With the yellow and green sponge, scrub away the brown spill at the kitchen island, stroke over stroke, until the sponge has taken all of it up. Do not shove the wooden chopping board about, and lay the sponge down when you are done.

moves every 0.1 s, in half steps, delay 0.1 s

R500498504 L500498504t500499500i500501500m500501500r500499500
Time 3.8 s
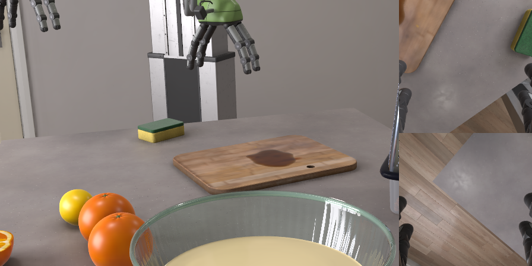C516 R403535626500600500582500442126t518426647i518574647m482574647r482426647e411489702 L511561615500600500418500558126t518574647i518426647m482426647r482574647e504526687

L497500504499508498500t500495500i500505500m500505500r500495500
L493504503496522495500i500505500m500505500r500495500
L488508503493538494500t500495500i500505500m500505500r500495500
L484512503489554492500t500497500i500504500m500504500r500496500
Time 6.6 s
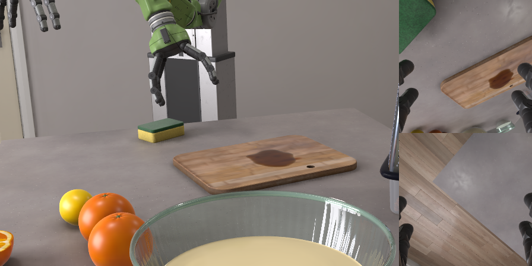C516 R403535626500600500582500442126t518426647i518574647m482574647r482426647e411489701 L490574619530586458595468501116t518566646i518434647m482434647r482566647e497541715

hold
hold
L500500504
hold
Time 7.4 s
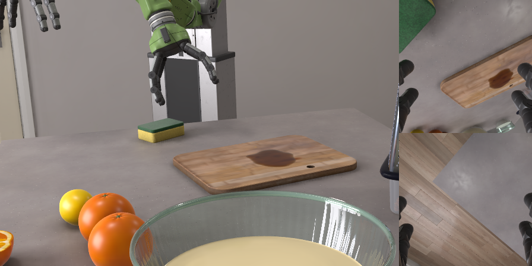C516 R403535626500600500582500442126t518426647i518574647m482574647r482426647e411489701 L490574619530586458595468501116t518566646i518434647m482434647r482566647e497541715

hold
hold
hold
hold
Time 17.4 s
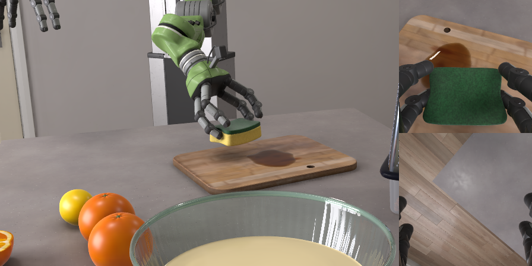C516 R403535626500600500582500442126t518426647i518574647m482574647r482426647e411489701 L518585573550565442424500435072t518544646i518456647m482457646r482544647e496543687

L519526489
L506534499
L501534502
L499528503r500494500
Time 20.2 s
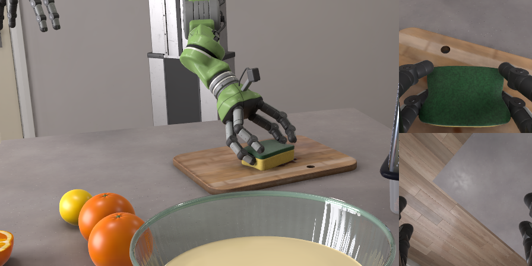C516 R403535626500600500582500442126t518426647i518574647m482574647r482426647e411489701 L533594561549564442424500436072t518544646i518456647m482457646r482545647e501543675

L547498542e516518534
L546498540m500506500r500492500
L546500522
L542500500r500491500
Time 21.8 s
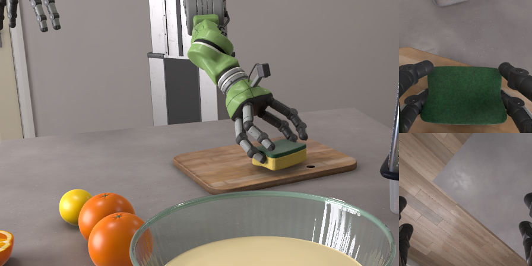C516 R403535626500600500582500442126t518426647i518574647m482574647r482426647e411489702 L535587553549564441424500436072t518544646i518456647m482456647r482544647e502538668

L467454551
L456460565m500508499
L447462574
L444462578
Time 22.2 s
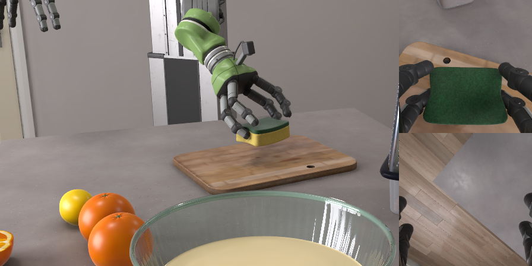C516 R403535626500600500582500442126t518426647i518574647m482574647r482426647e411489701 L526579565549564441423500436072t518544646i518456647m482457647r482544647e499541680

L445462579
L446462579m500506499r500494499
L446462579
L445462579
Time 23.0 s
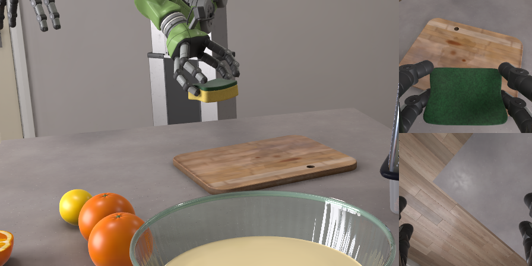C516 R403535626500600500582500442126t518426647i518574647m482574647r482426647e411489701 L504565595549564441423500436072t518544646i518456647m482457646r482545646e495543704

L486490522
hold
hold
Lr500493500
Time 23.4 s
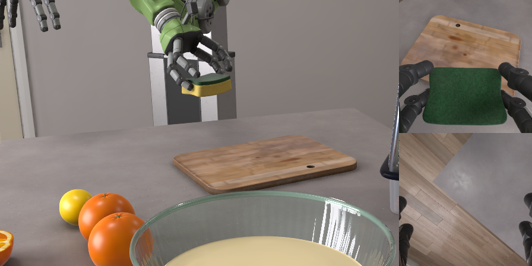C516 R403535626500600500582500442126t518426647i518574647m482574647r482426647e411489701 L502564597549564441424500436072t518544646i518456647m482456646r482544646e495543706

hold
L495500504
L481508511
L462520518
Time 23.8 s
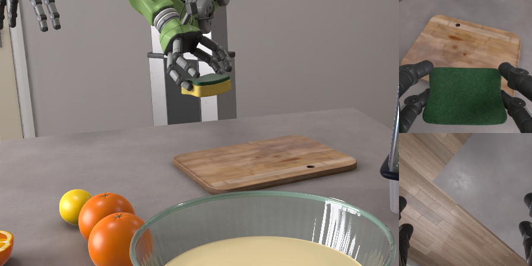C516 R403535626500600500582500442126t518426647i518574647m482574647r482426647e411489701 L501564598549564441424500435072t518544646i518456647m482456646r482544646e494543706

L443532525
L431540533r500493500
L428544545
L432544557
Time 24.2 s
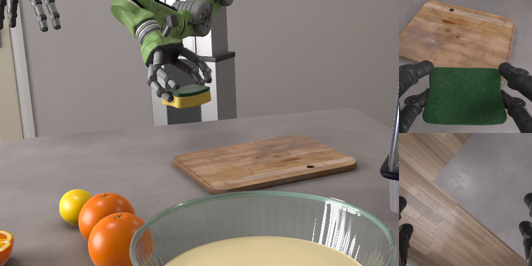C516 R403535626500600500582500442126t518426647i518574647m482574647r482426647e411489701 L487573604550564441424500435072t518544646i518456647m482456646r482544647e492546709

L444542569
L455542579m500507500
L466538582
L476536576r500492500
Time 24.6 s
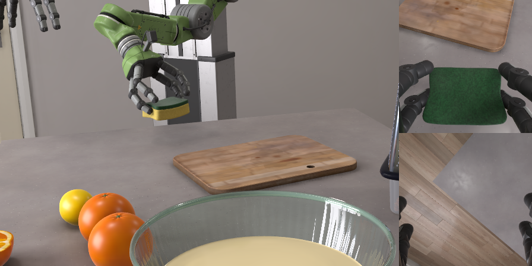C516 R403535626500600500582500442126t518426647i518574647m482574647r482426647e411489701 L477582620549564441423500436072t518544646i518456647m482456647r482544647e494548717

L483534557
L489534536
L493536519r500493500
L498538510
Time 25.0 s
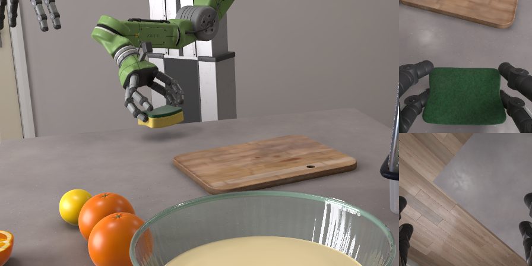C516 R403535626500600500582500442126t518426647i518574647m482574647r482426647e411489701 L474589628549564441424500436072t518544646i518456647m482456647r482543647e497550720

L500536504
L500528504
L499514503
hold
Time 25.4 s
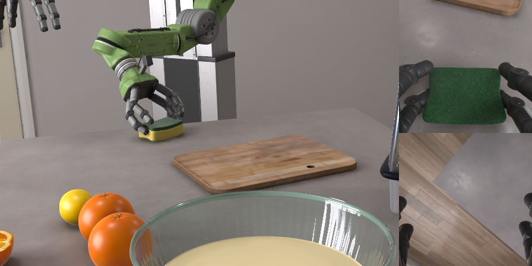C516 R403535626500600500582500442126t518426647i518574647m482574647r482426647e411489701 L474596628550564441424500435072t518544646i518456647m482456647r482544647e497552721

Lr500494500
hold
Lt500504500i500496500m500503500r500498500
Lt500509500i500490500m500496501r500504500
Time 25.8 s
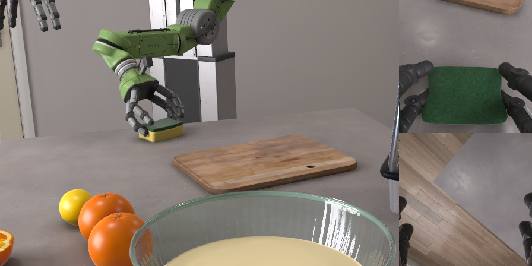C516 R403535626500600500582500442126t518426647i518574647m482574647r482426647e411489701 L474596628549564441424500435073t518545646i518456647m482455647r482544647e497552720

Lt500514500i500485500m500489501r500512500
Lt500514500i500483500m500483500r500518500
Lt500513500m500483499r500517499
Lm500490499r500510499
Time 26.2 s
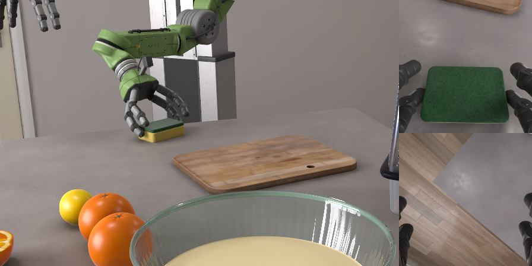C516 R403535626500600500582500442126t518426647i518574647m482574647r482426647e411489701 L474596628549564441424500435108t518561647i518438647m482439647r482562647e497552721

Lm500497499r500502499
Lt500501500r500499500
Lt500499500m500501500
hold
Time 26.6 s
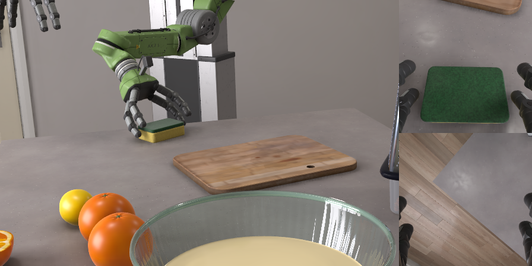C516 R403535626500600500582500442126t518426647i518574647m482574647r482426647e411489701 L474596628549564441424500435113t518565647i518436647m482436646r482564646e497552721

L500494504
L500478504
L498462505
L494450507
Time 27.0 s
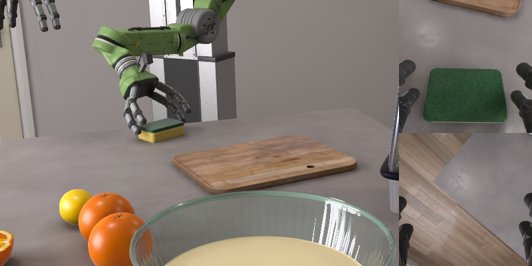C516 R403535626500600500582500442126t518426647i518574647m482574647r482426647e411489701 L474592628549564441424500436112t518564647i518436647m482436647r482564646e497551721

L492442511
L488434517
L483428521
L483428524
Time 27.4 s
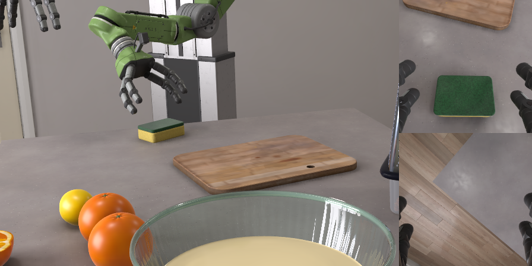C516 R403535626500600500582500442126t518426647i518574647m482574647r482426647e411489701 L471578631549564441423500436112t518564647i518436647m482436647r482564646e497547721

L484434523
L487448519
L491464513
Le483532488
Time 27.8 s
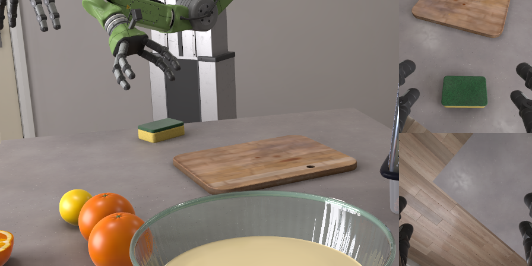C516 R403535626500600500582500442126t518426647i518574647m482574647r482426647e411489701 L469567635549564441423500436112t518564647i518436647m482436647r482564646e496542720

L499496503
hold
hold
hold
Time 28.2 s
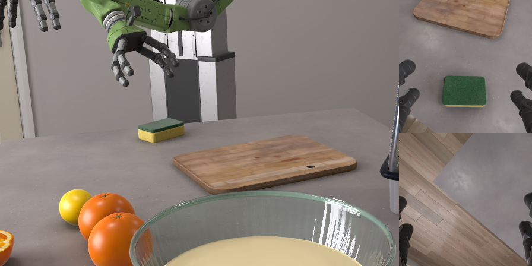C516 R403535626500600500582500442126t518426647i518574647m482574647r482426647e411489701 L469567635549564442424500435112t518564647i518436647m482436647r482564646e495543720

hold
hold
hold
hold
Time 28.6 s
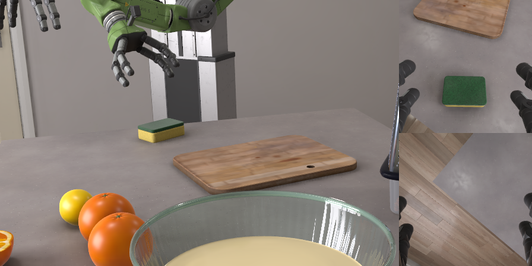C516 R403535626500600500582500442126t518426647i518574647m482574647r482426647e411489701 L469567635549564442424500435112t518564647i518436647m482436647r482564646e495543720

hold
hold
hold
hold
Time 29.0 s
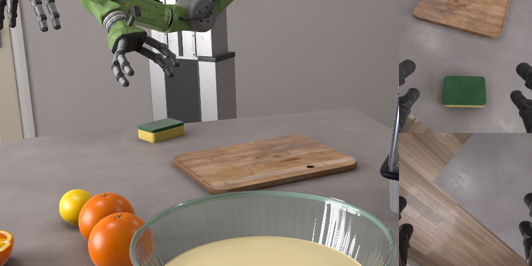C516 R403535626500600500582500442126t518426647i518574647m482574647r482426647e411489701 L469567635549564442424500435112t518564647i518436647m482436647r482564646e495543720

hold
hold
hold
hold
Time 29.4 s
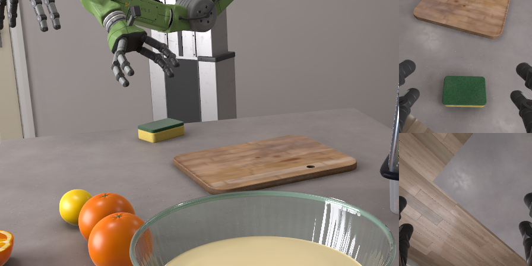C516 R403535626500600500582500442126t518426647i518574647m482574647r482426647e411489701 L469567635549564442424500435112t518564647i518436647m482436647r482564646e495543720

done
